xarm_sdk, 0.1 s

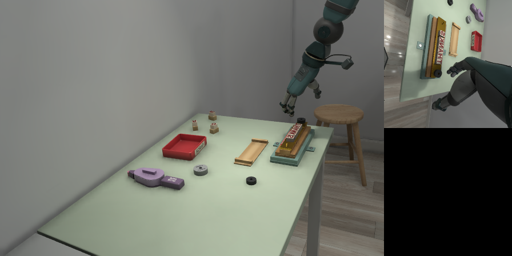R 254 -363 101, -42 -33 -85, 91 -14 -40, 84, tips 15 -3 124, 21 96 126, 4 96 125. Base. Camera 917 450 473, -31 -87 -39, -92 37 -10
arm.set_servo_cartesian([253.8, -362.6, 100.6, -154.9, 20.8, 90.6])
arm.set_gripper_position(740)
arm.move_thumb(14.8, -2.8, 124.1)
arm.move_index(20.8, 95.5, 125.7)
arm.move_middle(3.7, 96.1, 125.2)
base.move(0.0, 0.0, 0.0)

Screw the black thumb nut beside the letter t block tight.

arm.set_servo_cartesian([253.2, -368.2, 107.8, -143.9, 18.0, 119.3])
arm.set_gripper_position(739)
arm.move_thumb(14.8, -2.7, 124.1)
arm.move_index(20.7, 95.7, 125.7)
arm.move_middle(3.7, 96.3, 125.2)
base.move(0.1, 0.0, 0.0)
